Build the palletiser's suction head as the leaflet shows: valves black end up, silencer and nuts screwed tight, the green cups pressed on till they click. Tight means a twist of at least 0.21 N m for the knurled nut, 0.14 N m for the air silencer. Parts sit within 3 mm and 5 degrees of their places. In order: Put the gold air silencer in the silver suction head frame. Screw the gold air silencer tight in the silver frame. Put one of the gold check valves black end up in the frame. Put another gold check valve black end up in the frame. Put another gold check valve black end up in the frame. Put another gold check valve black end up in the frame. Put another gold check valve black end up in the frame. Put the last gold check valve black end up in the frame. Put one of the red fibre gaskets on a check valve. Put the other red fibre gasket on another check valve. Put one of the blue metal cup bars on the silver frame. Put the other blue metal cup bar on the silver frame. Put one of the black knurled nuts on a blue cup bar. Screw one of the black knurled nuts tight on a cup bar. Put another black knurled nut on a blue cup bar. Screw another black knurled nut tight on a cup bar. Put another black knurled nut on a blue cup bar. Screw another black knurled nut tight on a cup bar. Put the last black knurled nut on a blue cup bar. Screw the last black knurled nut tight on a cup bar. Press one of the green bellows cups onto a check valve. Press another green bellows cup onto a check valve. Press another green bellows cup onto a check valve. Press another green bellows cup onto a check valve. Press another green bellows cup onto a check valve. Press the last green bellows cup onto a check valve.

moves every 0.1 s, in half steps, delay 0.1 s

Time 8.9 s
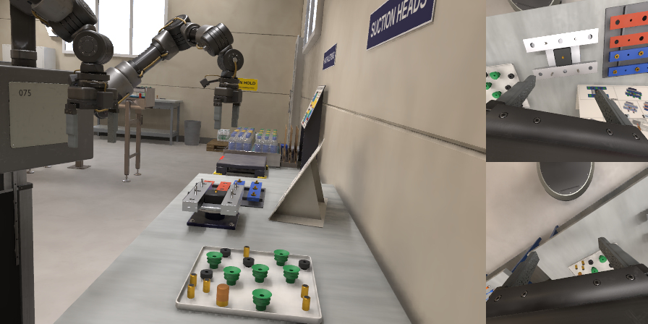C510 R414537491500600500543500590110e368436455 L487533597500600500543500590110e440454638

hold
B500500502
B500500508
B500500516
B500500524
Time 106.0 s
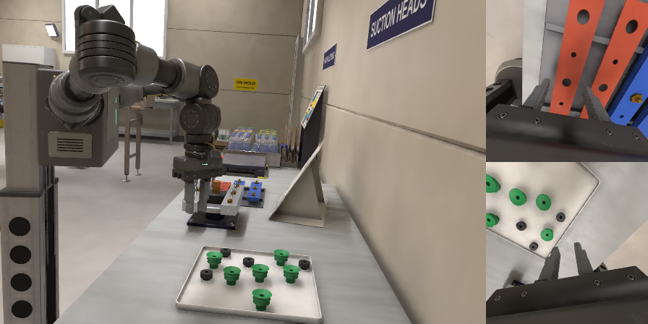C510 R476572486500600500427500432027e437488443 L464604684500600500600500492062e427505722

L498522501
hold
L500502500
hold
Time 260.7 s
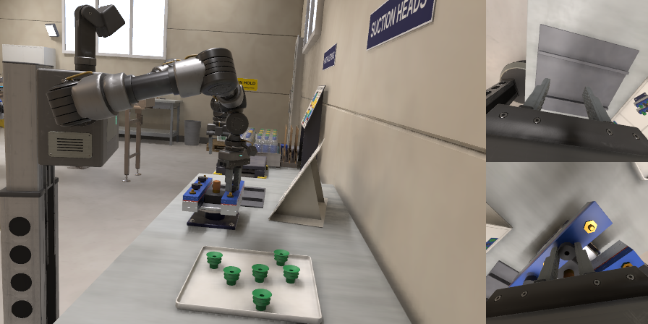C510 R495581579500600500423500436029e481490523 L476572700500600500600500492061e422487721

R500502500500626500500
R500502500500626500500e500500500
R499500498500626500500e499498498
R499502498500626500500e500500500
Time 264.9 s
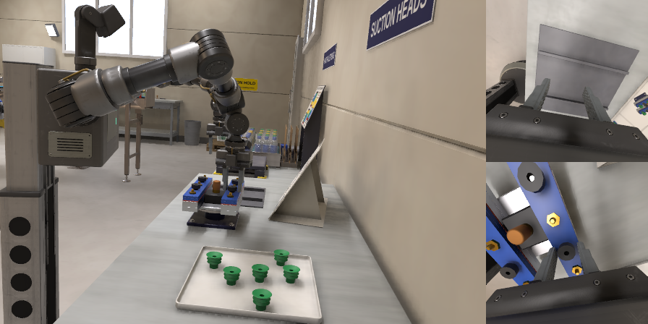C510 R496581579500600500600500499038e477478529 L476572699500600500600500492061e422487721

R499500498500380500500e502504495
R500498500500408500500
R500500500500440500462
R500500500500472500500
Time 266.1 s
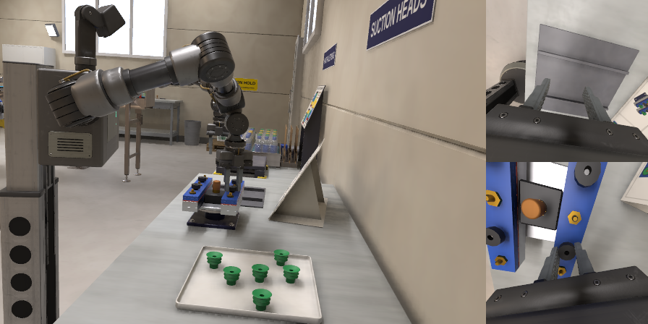C510 R496582579500600499599500514028e479483526 L476572699500600500600500492061e422487721

R500500500502626499500e509522488
R500500500500626500500
R500500500500626500500
R502500499502626499500
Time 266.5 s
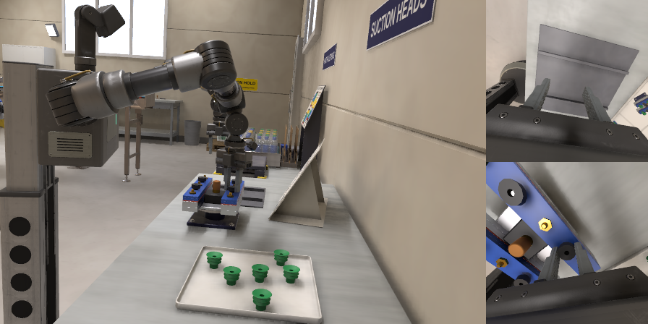C510 R495582579500600499573500431028e481488524 L476572700500600500600500492061e422487721

R502500499500626500500
R502500499500626500500e501506497
R502500499500626500500e499498498
R501500497500626500500e499496498
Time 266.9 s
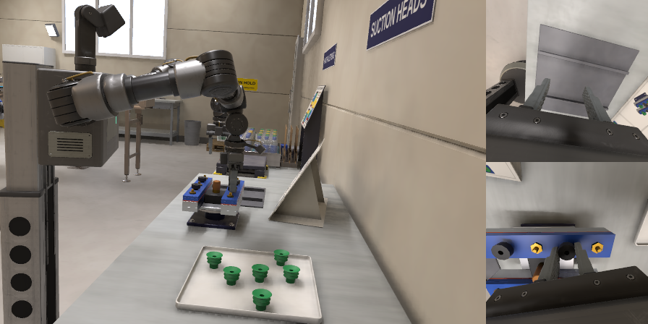C510 R495582579500600500491500400028e481491524 L476572700500600500600500492061e422487721

R501500497500626500500e499498498
R501500497500626500500e501502496
R501500497500626500500e499498498
R501500496500624500500
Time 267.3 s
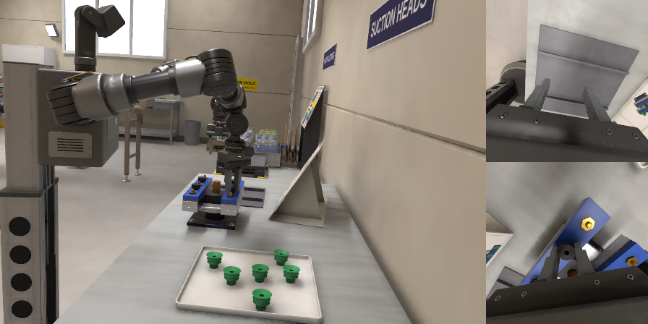C510 R495582579499600500417500445028e481491523 L476572700500600500600500492061e422487721

R501500496500626500500e499498498
R501500496500624500500e499496503
R501500496500626500500e500500500
R499500496500626500500e500500500
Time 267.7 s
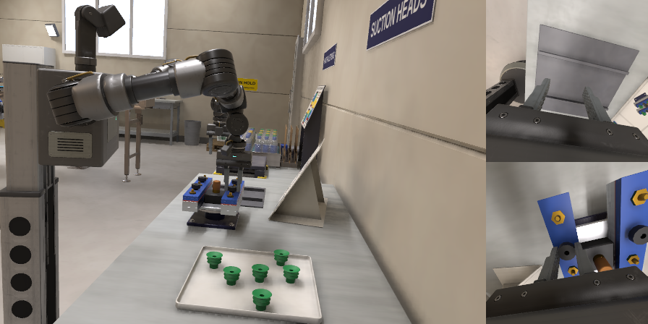C510 R496582579500600501405500530028e482491523 L476572700500600500600500492061e422487721

R499500496500622500500
R499500496498592501500
R499500496500560500510e502506499
R499500496500530500500
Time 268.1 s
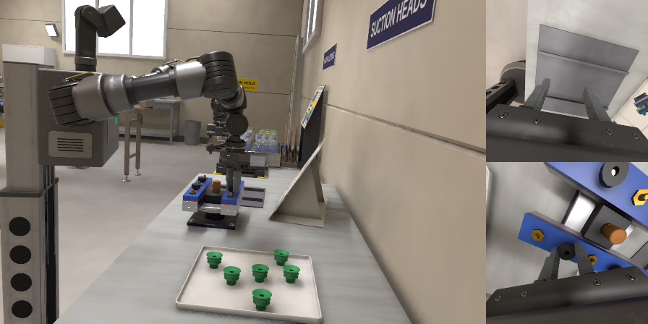C510 R496582579500600500450500587028e482492522 L476572700500600500600500492061e422487721

hold
hold
R498502501498490501500
R498500501500450500500
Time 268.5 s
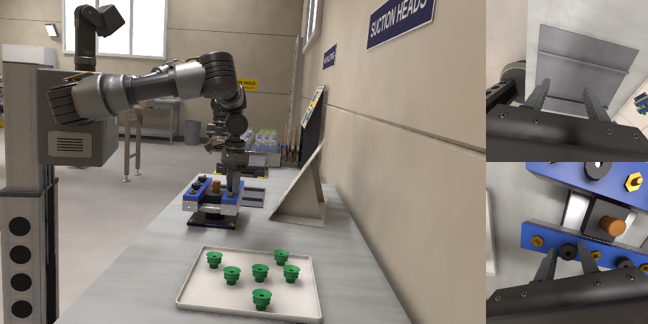C510 R496582579500600500458500591038e482492523 L476572699500600500600500492061e422487721

R500500500500404500500
R500498500500380500500e493476509
R500498500500374500500
R500498500500376500500
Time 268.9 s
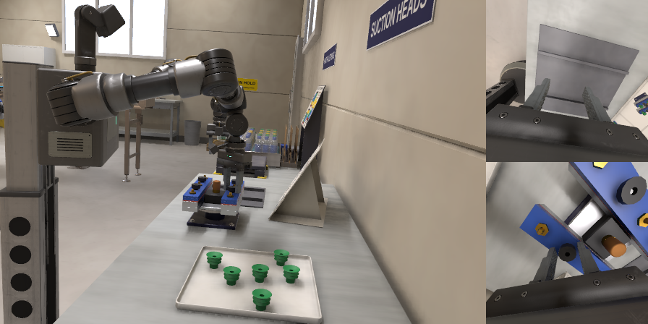C510 R496582579500600500410500544038e481488524 L476572699500600500600500492061e422487721

R500500500500376500500e491474512
R500500500500374500500
R499500498500374500500
R498500501500374500500e488472515
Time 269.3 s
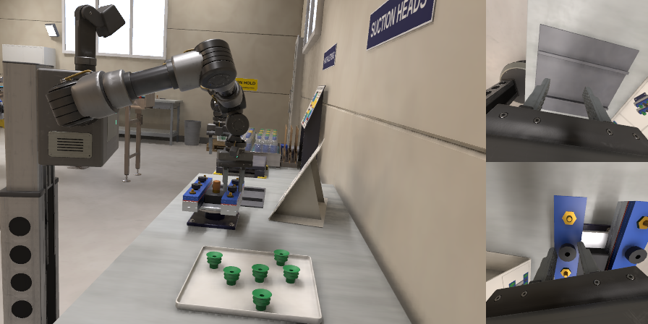C510 R496582579499600500409499458038e479483526 L476572700500600500600500492061e422487721

R500500500499376498500
R500498500499374498500
R500498500500374500500e496492501
R499500498500374500500
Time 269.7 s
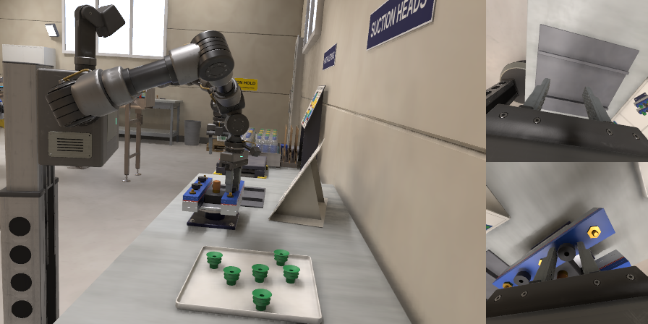C510 R496582579500600499476499403038e477479529 L476572700500600500600500492061e422487721

R500500500500374500500e501502497
R500500500500376500500
R500500500500374500500e501502497
R500500500500374500500
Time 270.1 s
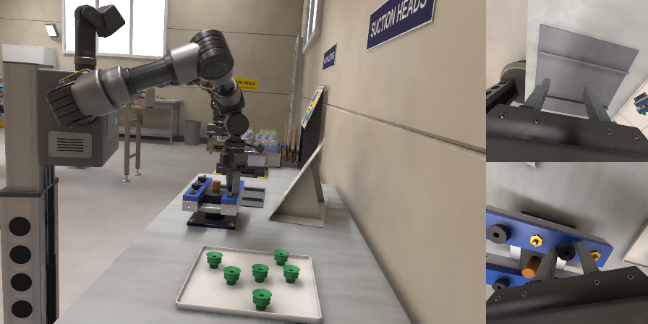C510 R496582579500600500561500421038e477479529 L476572699500600500600500492061e422487721

R500500500500374500500e501502497
R500498500500376500500
R499500498500374500500e502504495
R500500500500374500500
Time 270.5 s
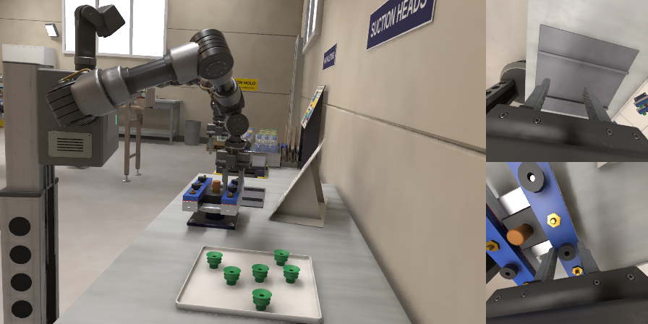C510 R496582579500600500600500498038e477478529 L476572699500600500600500492061e422487721

R500500500500380500500e502506495
R500498500500408500500
R499500498500440500462
R499500498500470500500
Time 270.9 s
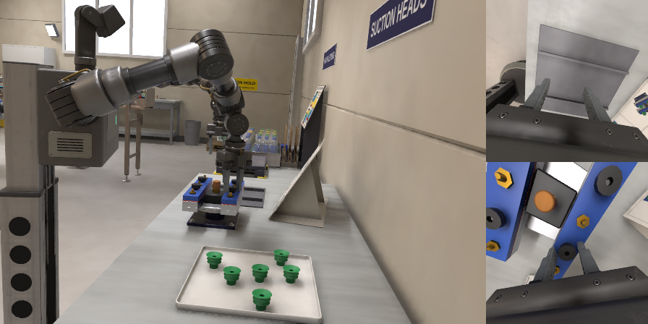C510 R496582579500600500575500567038e477479529 L476572700500600500600500492061e422487721

hold
hold
hold
hold
R498500501500550500500
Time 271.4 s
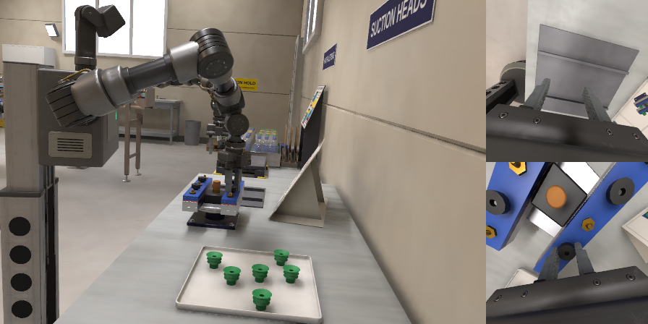C510 R496582579500600500569499573029e477478529 L476572700500600500600500492061e422487721

R498500501500600500500
R498500501500624500500
R500500500501628502500
R500500500501628502500
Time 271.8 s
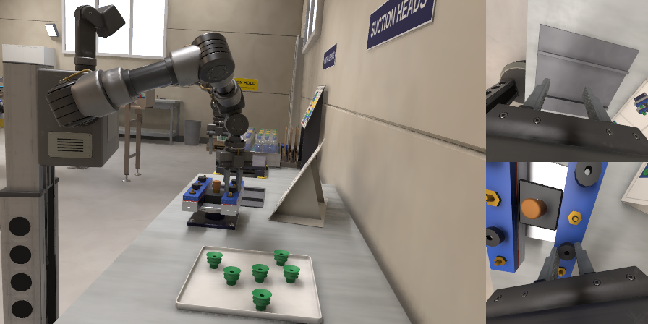C510 R496582579501600500599499514029e479483526 L476572699500600500600500492061e422487721

R500500500500626500500e509522488
R500500500500624500500
R500500500500626500500
R502500499500628500500
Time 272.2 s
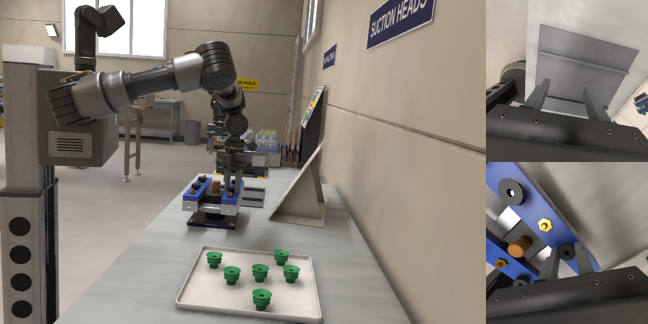C510 R495582579500600499573499431029e481488524 L476572700500600500600500492061e422487721

R502500499502626499500e506520492
R502500499502626499500e501502496
R502500499500626500500
R501500497500624500500e501502497
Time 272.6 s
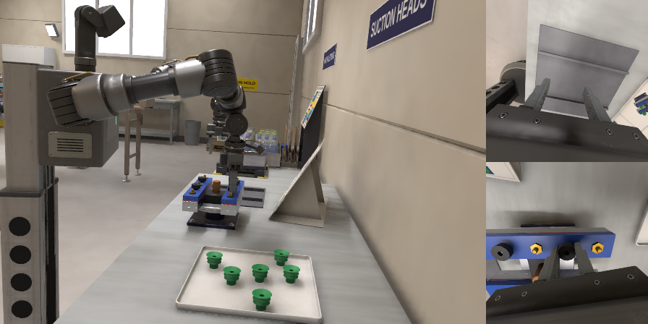C510 R495582579500600499492499400029e482491524 L476572700500600500600500492061e422487721

R501500497500626500500e499496498
R501500497500626500500e499498498
R501500497500626500500e499496496
R501500497500626500500
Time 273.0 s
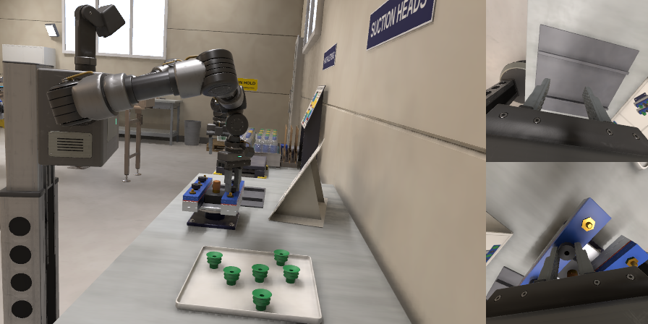C510 R495582579499600500417499444029e481491524 L476572700500600500600500492061e422487721

R501500496500626500500e500500500
R501500496500626500500e499498498
R501500496500626500500e500500500
R499500496500626500500e499498498
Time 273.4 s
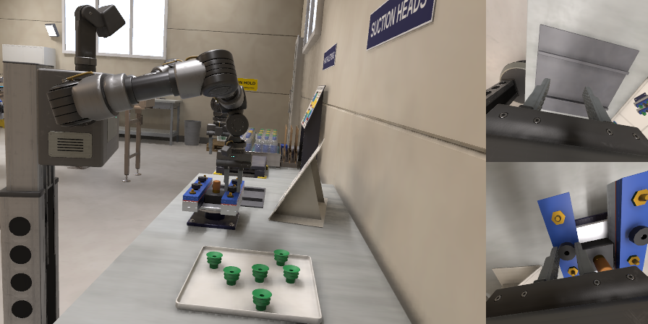C510 R496582579500600500405500531029e482491523 L476572700500600500600500492061e422487721

R499500496500620500500
R499500496500592500500
R499500496500560500510
R499500496500530500500
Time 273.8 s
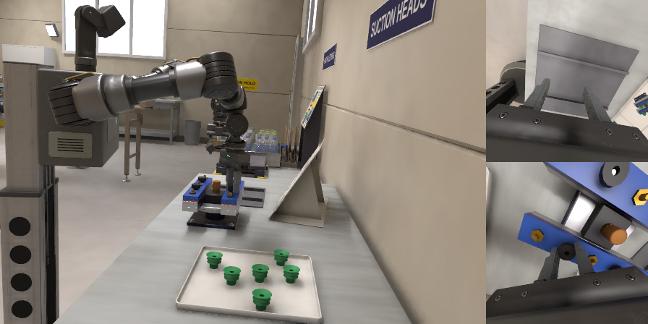C510 R496582579500600500451500587029e482493522 L476572700500600500600500492061e422487721

Re499494503
hold
R499500503500490500500
R498500501500452500500
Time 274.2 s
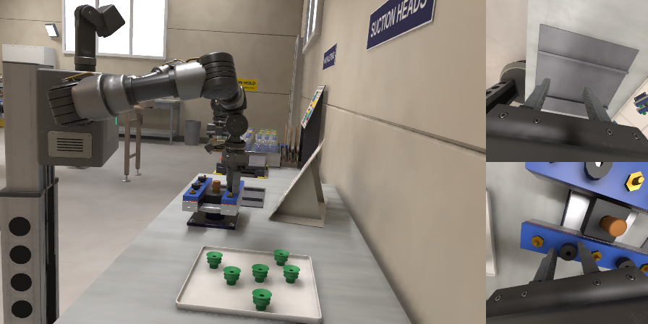C510 R496582579500600500458500591039e482492522 L476572699500600500600500492061e422487721

R500500500500410500500
R499500498500384500500
R500500500500380500500e491474512
R500498500500380500500
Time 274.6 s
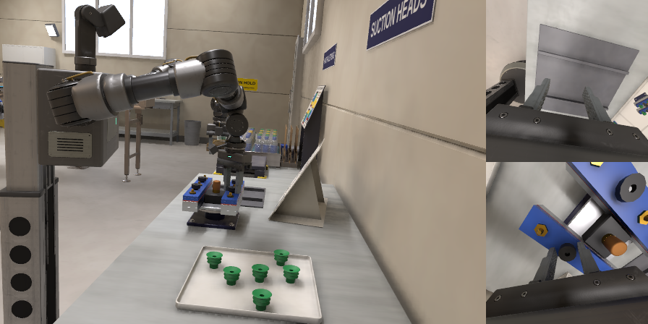C510 R496582579500600500412500548039e481489524 L476572699500600500600500492061e422487721

R500498500500380500500
R498498501500380500500
R499500498499380498500e490474514
R500500500499380498500
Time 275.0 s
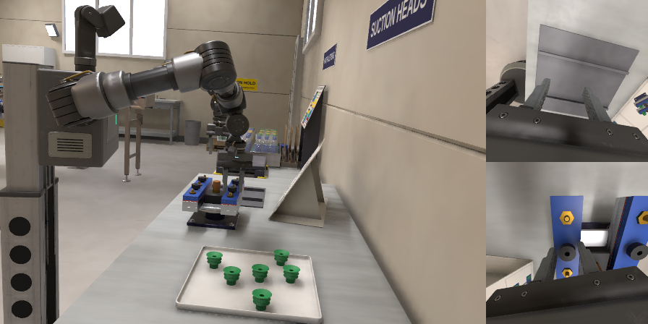C510 R495582579499600500406499465039e479484526 L476572700500600500600500492061e422487721

R500500500500382500500
R500500500500382500500e489474512
R500500500500382500500e493482509
R500498500500380500500
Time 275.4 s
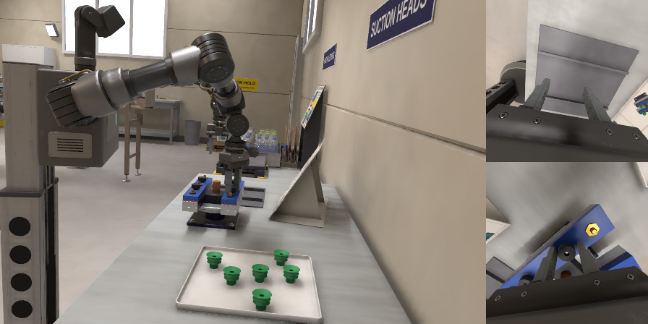C510 R496582579500600500465500406039e477479529 L476572700500600500600500492061e422487721

R500500500500380500500e498496501
R500498500500380500500e501502497
R499500498500380500500
R500500500500380500500e501502497
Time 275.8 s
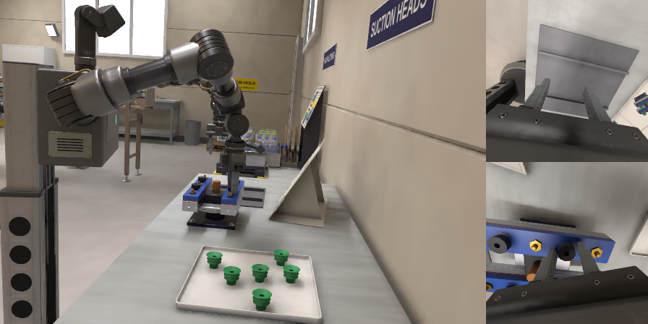C510 R496582579500600499548500412039e477479529 L476572700500600500600500492061e422487721

R500500500500382500500
R500500500500380500500e502504495
R500498500500380500500
R500500500500380500500e501504497
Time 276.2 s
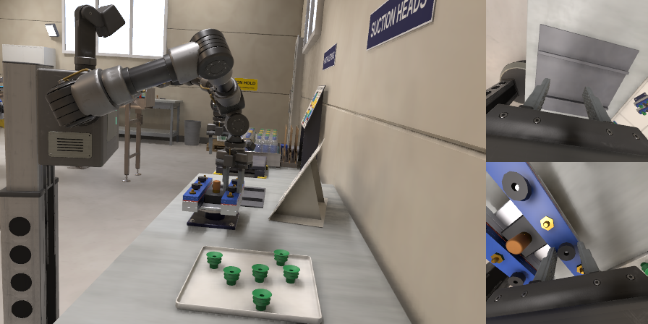C510 R496582579500600500598500478039e477479529 L476572700500600500600500492061e422487721

R500500500500380500500
R499500498500380500500e501502496
R500498500500386500500
R500500500500412500500
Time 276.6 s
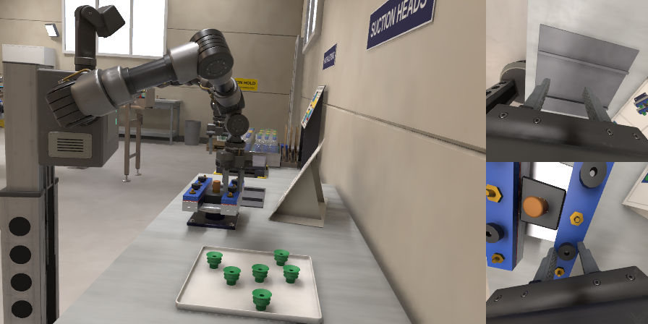C510 R496582579500600500580500559039e477479529 L476572700500600500600500492061e422487721

R500500500500442500461
R497500499500472500500
hold
R500500500
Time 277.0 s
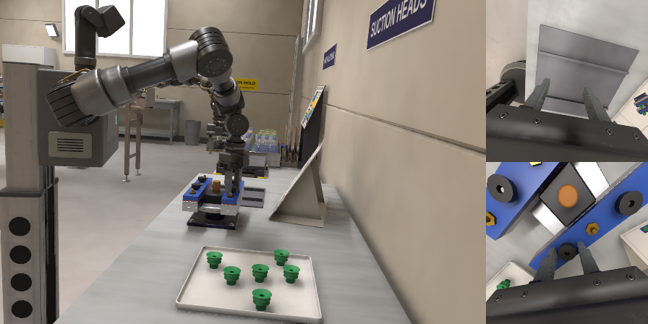C510 R496582579501600500554500584030e476477530 L476572700500600500600500492061e422487721

hold
hold
R499500498500508500500
R499500498500548500500
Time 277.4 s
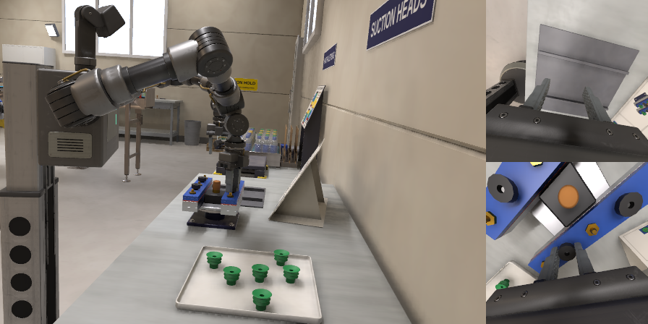C510 R496582579501600500556499583029e476477529 L476572700500600500600500492061e422487721

R499500498500592500500
R499500498500616500500
R499500498501620502500
R499500498501620502500
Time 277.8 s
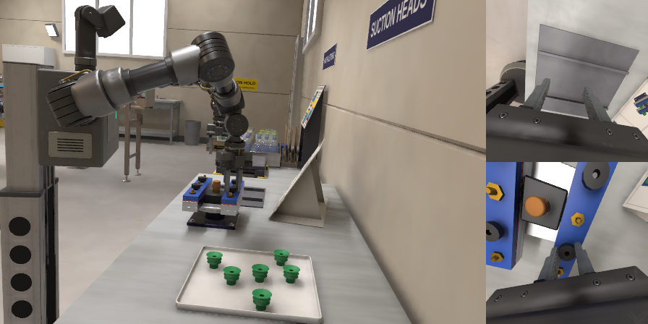C510 R496582579501600500597500524029e478482527 L476572700500600500600500492061e422487721

R499500498500622500500
R499500498500622500500
R499500498500622500500e507520491
R499500498500622500500
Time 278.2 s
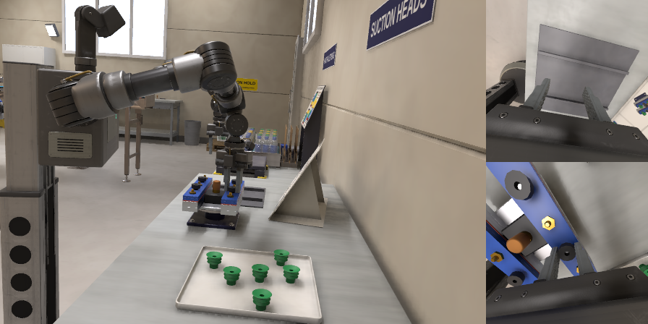C510 R496582579500600500581499441029e480487525 L476572700500600500600500492061e422487721

R499500498500622500500
R499500498500622500500
R499500498502620499500e502506495
R499500498502622499500e499498498
